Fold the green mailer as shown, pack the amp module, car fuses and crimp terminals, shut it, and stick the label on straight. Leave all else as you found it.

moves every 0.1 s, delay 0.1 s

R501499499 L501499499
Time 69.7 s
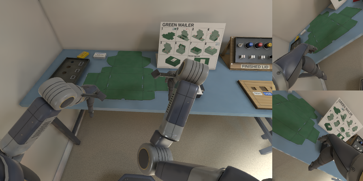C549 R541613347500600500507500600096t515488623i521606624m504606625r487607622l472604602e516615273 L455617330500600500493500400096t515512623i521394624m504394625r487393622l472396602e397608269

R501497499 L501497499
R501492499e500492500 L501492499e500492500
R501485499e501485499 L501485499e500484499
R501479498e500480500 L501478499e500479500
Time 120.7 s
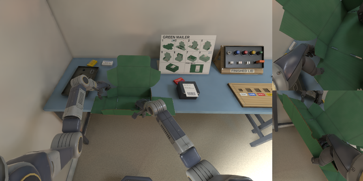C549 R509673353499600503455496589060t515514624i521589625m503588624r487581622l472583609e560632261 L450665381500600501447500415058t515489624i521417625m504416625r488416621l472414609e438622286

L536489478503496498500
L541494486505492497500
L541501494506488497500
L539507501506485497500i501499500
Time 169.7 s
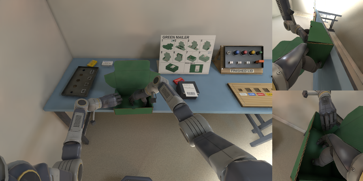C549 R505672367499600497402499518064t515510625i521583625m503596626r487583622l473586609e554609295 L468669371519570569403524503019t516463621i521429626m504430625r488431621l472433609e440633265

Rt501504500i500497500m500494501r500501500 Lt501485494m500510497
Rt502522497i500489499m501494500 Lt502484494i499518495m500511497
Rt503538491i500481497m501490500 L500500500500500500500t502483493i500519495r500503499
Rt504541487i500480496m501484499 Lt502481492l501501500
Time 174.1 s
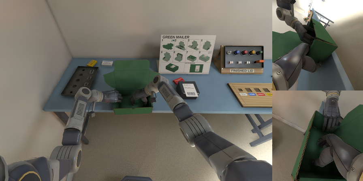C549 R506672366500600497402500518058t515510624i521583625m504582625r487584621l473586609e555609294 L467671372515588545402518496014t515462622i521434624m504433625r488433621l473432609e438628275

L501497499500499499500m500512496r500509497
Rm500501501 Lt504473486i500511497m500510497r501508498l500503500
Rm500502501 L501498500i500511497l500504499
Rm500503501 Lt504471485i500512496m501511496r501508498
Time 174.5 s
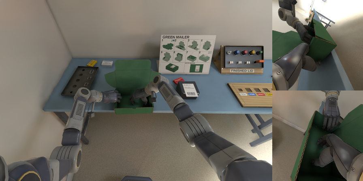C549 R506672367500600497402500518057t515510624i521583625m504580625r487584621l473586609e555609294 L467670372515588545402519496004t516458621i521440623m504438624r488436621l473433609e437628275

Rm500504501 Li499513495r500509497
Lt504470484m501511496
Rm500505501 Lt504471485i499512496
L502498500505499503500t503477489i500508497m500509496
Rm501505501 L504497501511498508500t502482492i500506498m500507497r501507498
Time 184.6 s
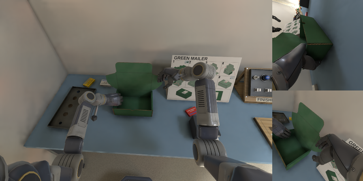C549 R538623368471595506461483590034t515522624i521571626m504571625r488571622l473574609e566622279 L468672372503579561400500505003t515458623i522440624m504440625r487439621l473439609e439631269

R498478514503511514500
R496475518504511514500 Lt506465479r501504499l499501500
R494474522505511514500
R491476523506510514500
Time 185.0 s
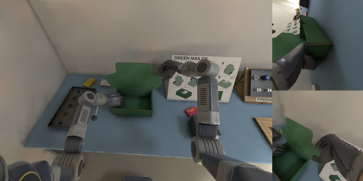C549 R536613376453587516482473594034t515522624i521571626m504571625r488571622l473574609e564622281 L468672372502579561400499505003t516458623i522440624m504440625r487439621l473439609e439631269

R489481519506511515500 Ll500502499
R486487514505510514500
R479496508505506512500
R472504504505503509500t500505500i500495500m500497501r500496500l500496500
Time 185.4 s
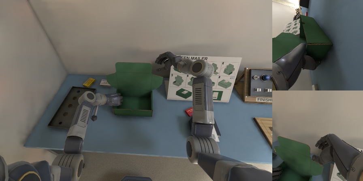C549 R530605384439573531502463593034t515522624i521571626m504571625r488571622l473574609e560622281 L468672372503579561400499505003t516458623i522440624m504440625r487439621l472440609e439631269

R470509501504500507500t500506500i500494500m500496501r500495500l500495500
R472511500504498505500t500506500i500494500m500495500r500495500l500495500
R483507500503499503500t500505500i500494500m500494500r500495500l500495500
R494502500t500504500i500494500m500494500r500495500l500495500
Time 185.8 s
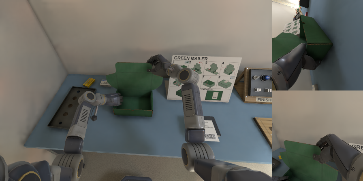C549 R518608385432565534506458591023t515528624i521565626m504566626r488566622l473569609e556625277 L468672372503579561400500505003t516458623i522440624m504440625r487439621l472440609e440631269

Rt500504500i500494500m500495500r500495500l500495500 Li498518492l501501500
Rt500504500i500494500m500494500r500495500l500495500
Rt500504500i500494500m500494500r500495500l500495500
Rt500504500i500493500m500494500r500495500l500495500
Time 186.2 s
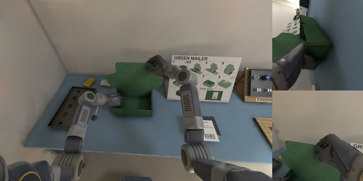C549 R518608385432564535506458590010t515533624i521558626m504559626r488560622l473562609e555625276 L468672372503579561400500505003t516458623i522440624m504440625r487439621l473439609e439631269

R500500498505500500500t500505500i500493499m500494499r500495500l500495500
R499501495511500499500t500505500i500495499m500494499r500495500l500495500
R498502492515500499500t501509497i499494498m500498499r500492500l500491500
R497502490518499499500t502525489i499486494m500496497
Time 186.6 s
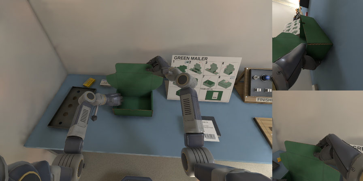C549 R518608384432561542506448585003t515535625i521554626m504552625r488554622l473556609e555627273 L468672372502579561400499505003t516458623i522440624m504440625r487439621l473439609e439631269

R497503490519499499500t504538479i498478489m501493495
R497503491519500499500t505539477i498476487m501492495
R499504492520500499500t504538478i497474487r500498500l500499500
R500506492520500499500m500493497
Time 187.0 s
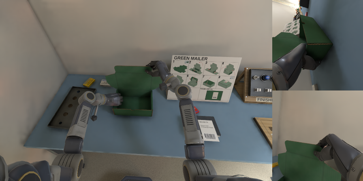C549 R517609380433548556504427568000t517540623i521554626m505549623r488548622l473550609e556631264 L468672372503579561400500505003t516458623i522440624m504440625r487439621l473439609e439631269

R499507493520501499500
R498509495520500499500
R498512497520500499500
R498516500520500499500
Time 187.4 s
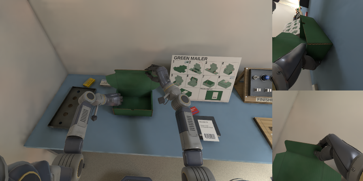C549 R517611378433531568502410544000t516540623i521554626m504549623r488547622l473549609e554633259 L468672372502579561400499504003t516458623i522440624m504440625r487439621l473439609e439631270

R497522504520500499500t503535479i498473486m501492495
R497527509519500499500t503534480m501491495r501494497
R497531513516500498500t503533481m501489494r502492496
R497531514512500498500r502489494
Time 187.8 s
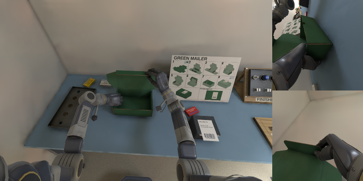C549 R518618381434510575502401515000t515541623i521553626m503552624r487551624l473549609e550631265 L468672372502579561400499504003t516458623i522440624m504440625r487439621l473439609e439631270

R497523509506500499500t505534481i498476488r503487493
Rt507536480i498479489m504487493r503485492
hold
hold
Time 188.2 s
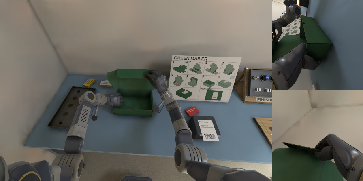C549 R518622384435503576500400504000t513539623i521550625m501553624r485553624l473549609e549626275 L468672372502579561400499504003t516458623i522440624m504440625r487439621l473439609e439631270

Ri498480490r505484492
R497509498495499500500t505528487i498485493m504489494r504488495
R497502490491498501500t502510497i500495498m501497499r502496498
R496494481486498501500t500499500i500501500m499501500r501501500l500501500
R496488478484499501500t500499499i499503500m497503500r500502500l500503500
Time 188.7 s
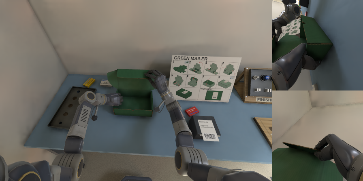C549 R518621383435506575500400508000t513538624i523550625m504552624r484554624l473549609e549628271 L468672372502579561400499504003t516458623i522440624m504440625r487439621l473439609e439631270

R499484482483500502500t500498499i500504500m499504500r500503500l500504500
R506483487484501502500t500497500i500504500m499504500r500505500l500505500
R518487490486502501500t501489501i499514500m500512501r501511499l499514500
R529492492488502500500t502487501i499520499m501515501r502513498l499517500
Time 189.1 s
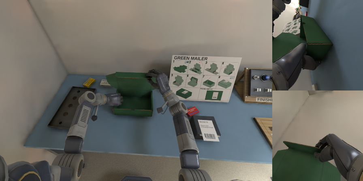C549 R518616375435523572502405531005t512535623i522555625m501556624r484557624l473553609e551634256 L468672372502579561400499504003t516458623i522440624m504440625r487439621l473439609e440631269

R540496493490502500500r502509498l500513500
R540497494492502500500i500507500m503506500r502507499l500510500
R524499497495501500500t501498500i500500501
Ri500498501l500504500
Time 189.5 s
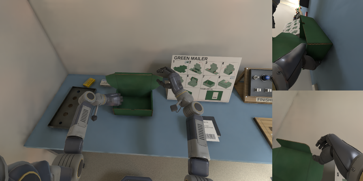C549 R534614372437534570503411546034t514523624i521574625m502571625r486570622l472570609e554635251 L468672372502579561400499504003t516458623i522440624m504440625r487439621l473439609e439631269

hold
hold
hold
hold
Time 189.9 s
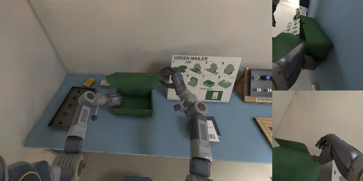C549 R536614371437535570503412547034t515522624i521572626m504571625r487572622l472574609e555635251 L468672372502579561400499504003t516458623i522440624m504440625r487439621l473439609e439631269

hold
R499500500
hold
hold
L500500500
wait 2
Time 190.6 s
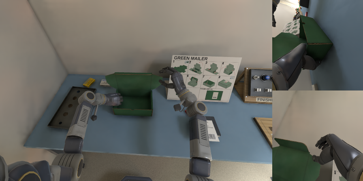C549 R536614371437535570503412547034t515522624i521572626m504571625r487572622l472574609e555634251 L468671372502580560400499505003t516458623i522440624m504440625r487439621l473440609e439631269

hold
hold
L500499499500500500500
hold
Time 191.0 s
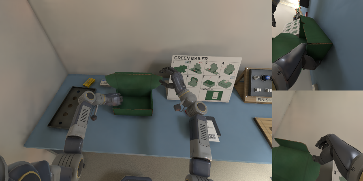C549 R536614371437535570503412547034t515522624i521572626m504571625r487572622l472574609e555635251 L468671371502580560400499505003t516458623i522440624m504440625r487439621l473440609e439631269

hold
Lt506465479i498519492r501504499l501501500
R503507498499501499500t500493500i500506500m500507500r500506500l500506500 Lt503477489i499512495m500508496r500503499l501500500
R512525497495502495500t500488500i500512500m500512500r500512500l501510500 Lt500496499i500502500m500501500r500501500l499500500
R520540497491502493500 Lt500501500i501499500m500499500r500498500l499498500
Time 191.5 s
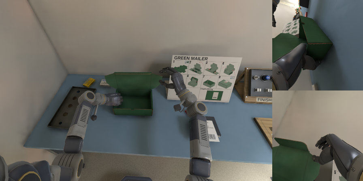C549 R536615371438536570503412548037t515521624i521573626m504573625r487573622l472575609e555635250 L468671371502580560400499505004t516458623i521440624m504440625r488440621l474440609e440631269

R523544495490502492500l500505500 L501499498t500502500i501498500m500497500r500497500l499497500
R524544493489503491500l499503500 L501496498t500503500i501497500m500496500r500496500l500496500
R524541492488503490500 L501488498t500508500i500493500m500494500r500494500l500494500
R525533490487503489500 L500476498496498500500t500511500i499493501m500495500r500494500l500494500
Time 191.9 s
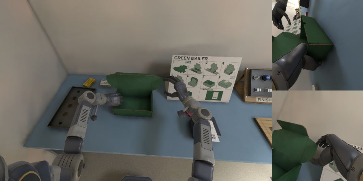C549 R546635369446553565495420560058t515511624i521583626m504583625r487584622l473585609e555635248 L468671371502580560400499505010t516462624i522437624m504437626r487437622l473437609e440631268

R525521488486503489500 L500462497489496499500t499518501i499485501m500488500r500489500l500487500
R525510486486504489500 L500454496486493499500t499521501i500480501m500483500r500484500l500485500
R523503481487504489500 L499456495486488499500t499517501i500486500m500487500
R522498474487503488500 L497464494488485498500t500510500i500495500r500492500l500494500
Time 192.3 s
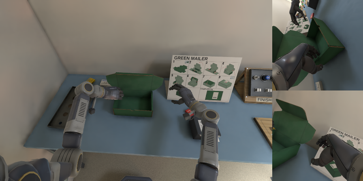C549 R557646364459573555486436576058t515510624i521583626m504583625r487584622l472586609e556635246 L468656370499587550400500499043t515480625i521421626m504424626r487424622l473423609e438629274

R521494466486503488500 L495474491491484497500i499501500l500496500
R520492459486504489500 L493481489493484495500l500497500
R518490455487503490500 L492486487495483494500l500497500
R516487453488503490500 L491488486497483493500
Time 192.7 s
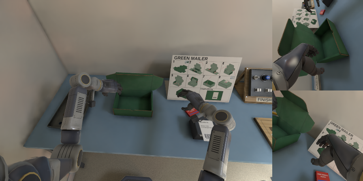C549 R567645349476589540482456588058t515510624i521583626m504583625r487584622l472586609e555636241 L466644366494593535403503475058t515489625i521416626m504417626r487416622l473416609e438628276

R514485453489502491500 L489489484497483493500
R512482453489502491500 L488490482497483494500
R510479453490502492500 L487491480497482494500
R508481461492501494500 L485492478497482493500
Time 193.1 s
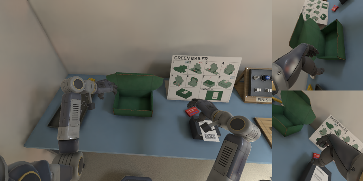C549 R575639328491597524481474595058t515510624i521583626m504583625r487584622l472586609e553636236 L462639359495596529414511450058t515490625i521416626m504417626r487416622l473414609e440631269

R504490479495500497500 L483492476497483493500
L482493474496483493500
L481494473496483494500
L480495471497483494500
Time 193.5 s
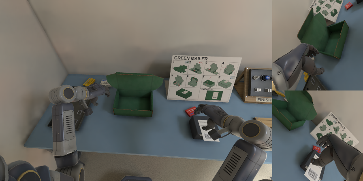C549 R577634318496598517482483597058t515510624i521583626m504583625r487584622l472586609e552636236 L454636349499597523432516428058t515490625i521416626m504417626r487416622l473414609e443634259

L478496468497483493500
L476497465496483493500
L475498464496483494500
L478499469497486495500
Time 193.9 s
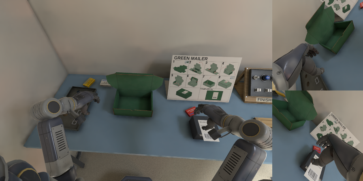C549 R577634318496598517481483597058t515510624i521583626m504583625r487584622l472586609e552636236 L445634335503598519456518412058t515490625i521416626m504417626r487416622l473414609e448636247

L489499483498493497500
hold
hold
hold
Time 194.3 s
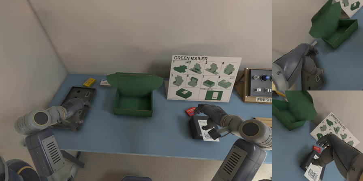C549 R577634318496598517481483597058t515510624i521583626m504583625r487584622l472586609e552636237 L439634327506598516468517407058t515490625i521416626m504417626r487416622l473414609e451636242

B502502500
B510508500
L499500500 B522517499
L497502503500500500500 B533526499
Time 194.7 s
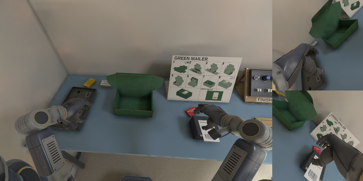C549 R577634319496598517481482597058t515510624i521583626m504583625r487584622l472586609e551636238 L439633327505598516468517407058t515490625i521416626m504417626r487416622l473414609e450636244

B540532499
B541533499
B537530499
B528523499
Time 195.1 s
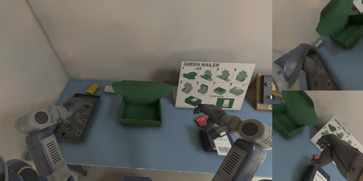C549 R577634318496599517481483597058t515510624i521583626m504583625r487584622l472586609e553636236 L439634327506599516468517407058t515490625i521416626m504417626r487416622l473414609e451636241

B517513500
hold
hold
hold
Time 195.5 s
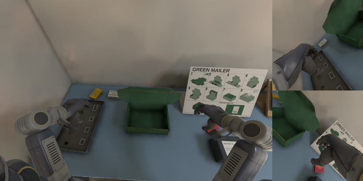C549 R578634317497599517481483597058t515510624i521583626m504583625r487584622l472586609e553636235 L440634326506599516468517407058t515490625i521416626m504417626r487416622l473414609e452636240

hold
hold
L498501502
hold
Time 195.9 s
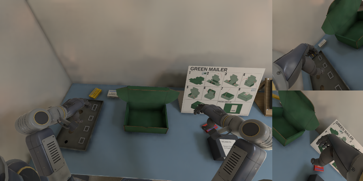C549 R577634318496598517481483597058t515510624i521583626m504583625r487584622l472586609e552636237 L439634327505599516468517407058t515490625i521416626m504417626r487416622l473414609e451636242

hold
R501499497
hold
R505504501499499500500t500496500i500504500m500504500r500504500l501502500 L506504503t500507500i500493500m500493500r500493500l500494499
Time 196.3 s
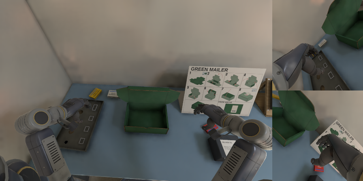C549 R577634318496598517481483597058t515510624i521583626m504583625r487584622l472586609e552636237 L439634327505599516468517407058t515490625i521416626m504417626r487416622l473414609e451636242

R519515505497496499500 L522514510499498500500t500509500i500491500m500491500r500491500l499492498
R531523508496493498500 L534522517498497500500
R536525509495492498500l500502500 L536524523497497501500
R536525508495492498500 L531521528498496501500l501500500
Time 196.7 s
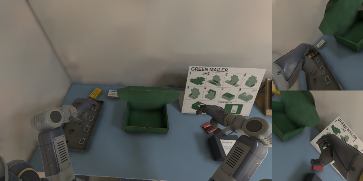C549 R585640320497599513475487596065t515507624i521587626m504587625r487588622l473588609e555636242 L447639331505599515470516406074t515497625i521408626m504409626r487408622l472407607e452636239

R536524508495493498500 L520515533498496501500l501501501
R535523508495493498500 L507509537498496500500
R535523508495493497500 L491503540498496500500l499500500
R529519507495494498500 L481500542498496501500l499499500
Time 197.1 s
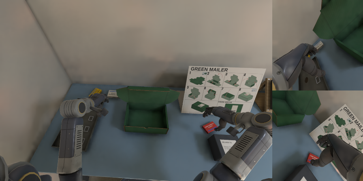C549 R601651323498600504464495593066t515506624i521587626m504587625r487588622l473588609e563634253 L456647346503599511476511404076t515499625i521408626m504408626r487408622l473407608e447636248

R515509503 L480499543498495501500
R503502499500499499500 L490499543497496500500l500498499
R499499498 L508499542498496500500
L521501541498496501500
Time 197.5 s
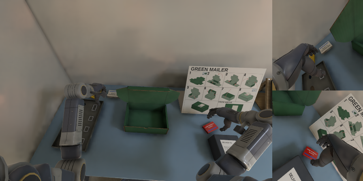C549 R609656325500600500458500591066t515506624i521587626m504587625r487588622l473588609e568631258 L450647365502600506482506402076t515499625i521408626m504408626r487408622l472406608e442632267

L527505540498496501500
L527511538498496501500
L524521535498496500500
L518524527499496500500
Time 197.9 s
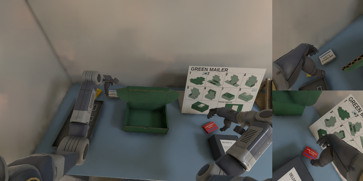C549 R609656325500600500458500591066t515506624i521587626m504587625r487588622l473588609e568631258 L460650383500600501488501401076t515499625i521408626m504408626r487408622l473406607e443624284

L509514513
L503503502
hold
hold
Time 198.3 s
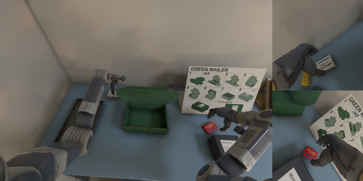C549 R609656325500600500458500591066t515506624i521587626m504587625r487588622l473588609e568632258 L465656390500600500491500400076t515499625i521408626m504408626r487407622l473406607e446621289

L499500499500500500500
L499501499t500501500i500499500m500498500r500499500
L496516498500499500500
L491534497t500498500i500501500m500502500r500502500l500505502
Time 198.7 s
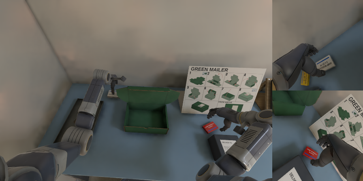C549 R609656325500600500458500591066t515506624i521587626m504587625r487588622l473588609e568632258 L465656390500600500491500400076t515499625i521407626m504408626r487407622l473406607e446621289

L492537497500499500500t500496500i500503500m500504500r500504500l500511502
L496529498t500496500m500504500r500504500l500509502
L500517498t500496500i500503500m500505500r500505500l500506500
L500507498t500496500i500503500m500505500r500505500l500504500
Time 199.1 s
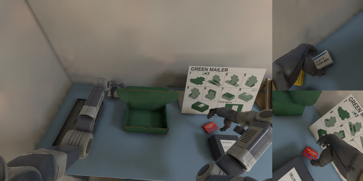C549 R609656325500600500458500591066t515506624i521587626m504587625r487588622l473588609e568632258 L463670390500600500493500400072t515496625i521409626m504410626r487410622l473416609e446623287

L500501499t500496500i500503500m500505500r500505500
Lt500496500i500503500m500505500r500505500l500504500
Lt500496500i500503500m500505500r500505500l500504500
Lt500496500i500503500m500506500r500505500l500504500
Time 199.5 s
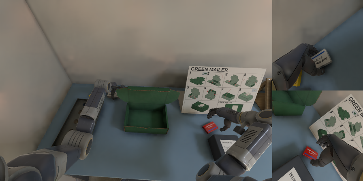C549 R609656325500600500458500591066t515506624i521587626m504587625r487588622l473588609e568632258 L463673390500600500493500400062t515492625i521413626m504416626r487416622l473420609e446623286

Lt500496500i500504500m500506500r500505500l500504500
Lt500496500m500506500r500505500l500504500
Lt500501500i500504500m500500499r500505500l500504500
Li500504500r500499500l500504500
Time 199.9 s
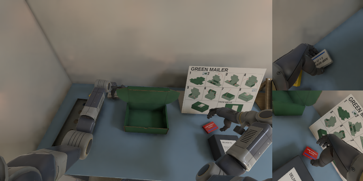C549 R609656325500600500458500591066t515506624i521587626m504587625r487588622l473588609e568632258 L463672390500600500493500400055t515490625i521417626m504421626r487422622l473425609e446623286

Lt499500500i500504500l500504500
Li500505500l500505500
L499492499i500505500l500505500
L499481499t500497500i500501500r500501500l500494500
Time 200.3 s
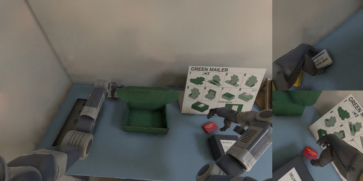C549 R609656325500600500458500591066t515506624i521587626m504587625r487588622l473588609e568632258 L463672390500600500493500400055t515491625i521421626m504421625r487421622l473430609e446623286

L499466499t501492499i500502499m500501500
L500456499t501487499i500505499m500504500r500502499l500494500
L500468499t500487499i500506499m500505500r500502499l500500499
L500487499t499496500i500504500m500505500r500505500l500504500
